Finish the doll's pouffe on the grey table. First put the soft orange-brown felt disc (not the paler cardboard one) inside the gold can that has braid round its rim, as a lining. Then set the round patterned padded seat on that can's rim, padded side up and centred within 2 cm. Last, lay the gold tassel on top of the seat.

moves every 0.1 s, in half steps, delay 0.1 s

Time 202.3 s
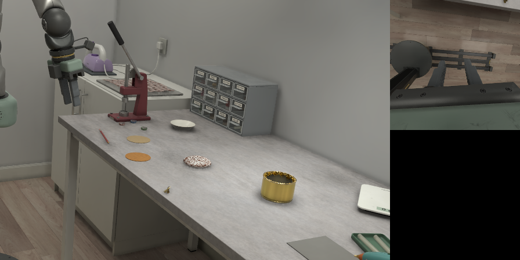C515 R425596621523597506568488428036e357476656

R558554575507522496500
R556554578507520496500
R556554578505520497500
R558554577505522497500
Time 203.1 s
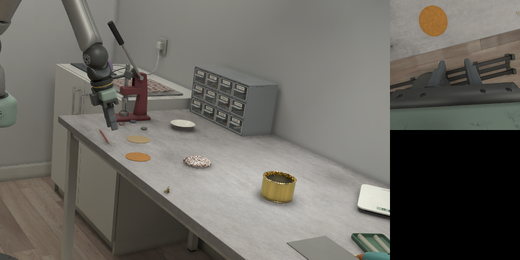C515 R450620656529596506540494409036e384486659

R556552576507522496500
R553550570505520497500
R547542561505520497500
R538532549505522497500
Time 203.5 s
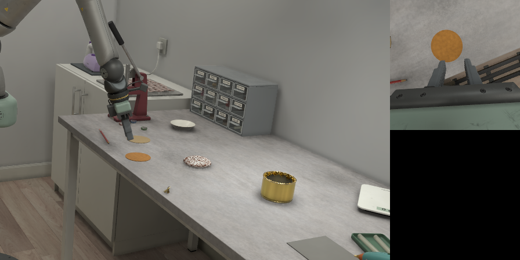C515 R462632672532595506524498403036e399495668

R523518530504516499500
R509506512502506500500
hold
R500500498
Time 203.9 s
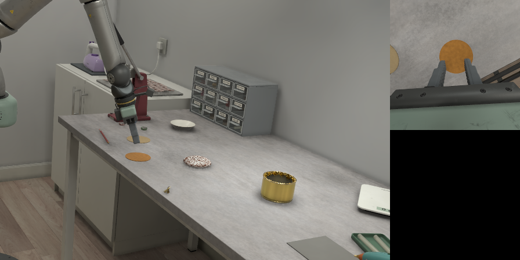C515 R466635677533594505515500401036e404500674

hold
R508508500
R522520499
R525532501
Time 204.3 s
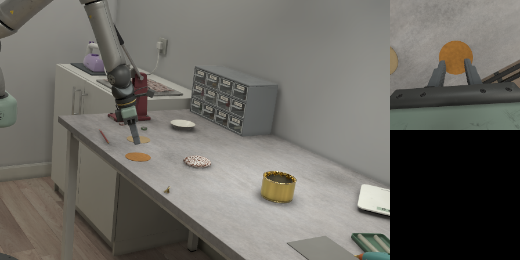C515 R468636677533594505515500401036e405501674

R512540499
R502538500
R500534500
R500528502
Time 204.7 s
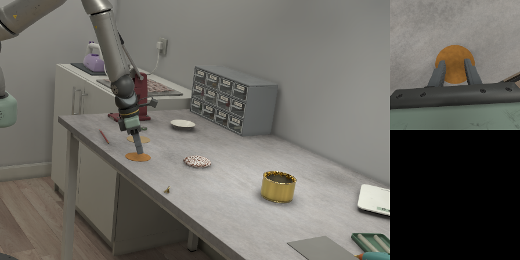C515 R470645677533594505515500401036e411507672

R500520500
R500512500
hold
hold
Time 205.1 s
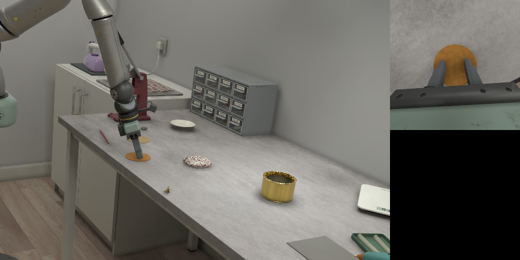C515 R470648677533594505515500401036e413510669

R500506500500500500490
R500508500500500500490
R500508500500500500490
R500508500500500500490
R500508498500500500492
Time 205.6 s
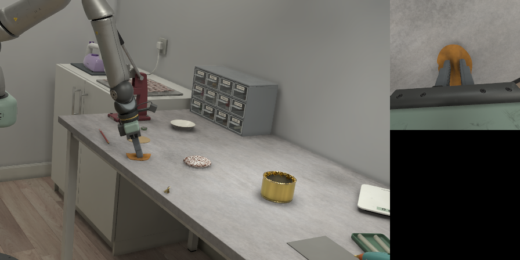C515 R471648677533594505515500401017e414511669

R500508498500500500492
hold
R498508500500500502495
hold
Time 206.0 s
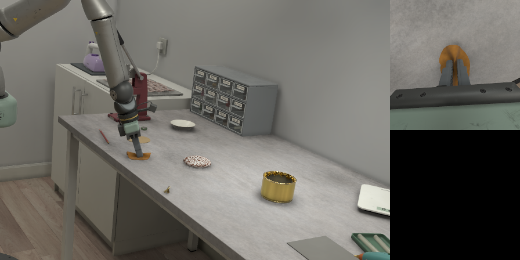C515 R471648677534594505515500401008e413511668

hold
R498488500
R500466502
R505438505
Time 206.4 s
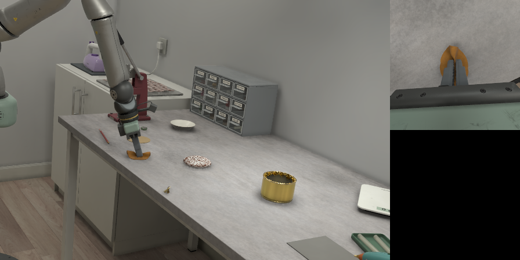C515 R470647677533594506515500401004e413510669

R508420508e454448549
R514412515e451450556
R521414520e454460558
R528426526e465474553
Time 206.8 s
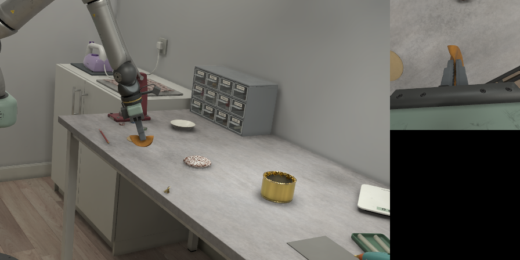C515 R472631679533594506515501401004e404500678

R528444526
R518470516
R505492505
hold
